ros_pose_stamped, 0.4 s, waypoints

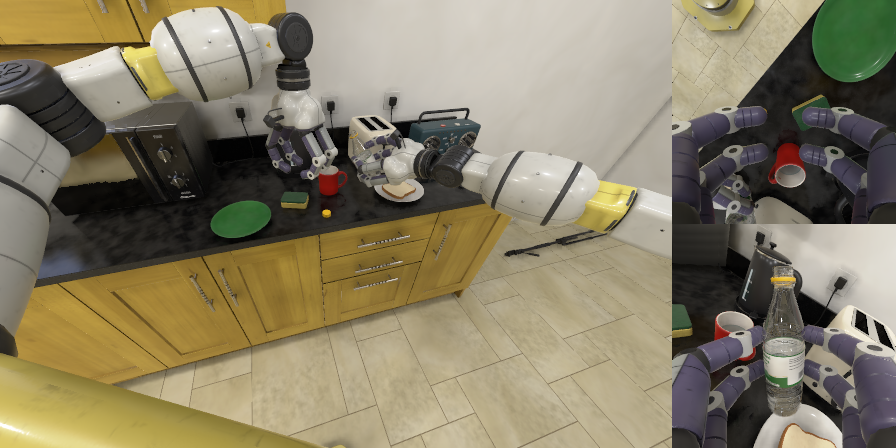R 985 78 1054, 60 75 -29, 79 -48 39, 51, tips 29 -38 234, 29 39 234, -29 38 234, -29 -38 234. L 791 261 1081, -2 1 -100, 36 93 0, 45, tips 29 36 211, 29 -35 211, -29 -35 211, -29 35 211. Camera 153 17 1448, 74 15 -66, 21 -98 0
right_pose: {position: {x: 0.9847, y: 0.0783, z: 1.0538}, orientation: {x: -0.634, y: -0.491, z: -0.581, w: 0.141}}
right_gripper: {position: 0.0511}
right_thumb: {thumb_x: 0.0295, thumb_y: -0.0381, thumb_z: 0.2338}
right_index: {index_x: 0.0295, index_y: 0.0386, index_z: 0.2338}
right_middle: {middle_x: -0.0295, middle_y: 0.0384, middle_z: 0.2338}
right_ring: {ring_x: -0.0295, ring_y: -0.0385, ring_z: 0.2339}
left_pose: {position: {x: 0.7913, y: 0.2610, z: 1.0815}, orientation: {x: -0.183, y: -0.983, z: -0.001, w: 0.008}}
left_gripper: {position: 0.0453}
left_thumb: {thumb_x: 0.0295, thumb_y: 0.0357, thumb_z: 0.2105}
left_index: {index_x: 0.0295, index_y: -0.0352, index_z: 0.2107}
left_middle: {middle_x: -0.0295, middle_y: -0.0352, middle_z: 0.2107}
left_ring: {ring_x: -0.0295, ring_y: 0.0352, ring_z: 0.2107}

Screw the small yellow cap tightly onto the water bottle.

right_pose: {position: {x: 0.9799, y: 0.0698, z: 1.0562}, orientation: {x: -0.636, y: -0.401, z: -0.612, w: 0.247}}
right_gripper: {position: 0.0362}
right_thumb: {thumb_x: 0.0294, thumb_y: -0.0184, thumb_z: 0.2278}
right_index: {index_x: 0.0295, index_y: 0.0106, index_z: 0.2248}
right_middle: {middle_x: -0.0295, middle_y: 0.0104, middle_z: 0.2248}
right_ring: {ring_x: -0.0295, ring_y: -0.0106, ring_z: 0.2250}
left_pose: {position: {x: 0.8221, y: 0.1985, z: 1.0230}, orientation: {x: -0.119, y: -0.993, z: 0.001, w: 0.001}}
left_gripper: {position: 0.0455}
left_thumb: {thumb_x: 0.0295, thumb_y: 0.0358, thumb_z: 0.2104}
left_index: {index_x: 0.0295, index_y: -0.0355, index_z: 0.2105}
left_middle: {middle_x: -0.0295, middle_y: -0.0355, middle_z: 0.2105}
left_ring: {ring_x: -0.0295, ring_y: 0.0356, ring_z: 0.2105}
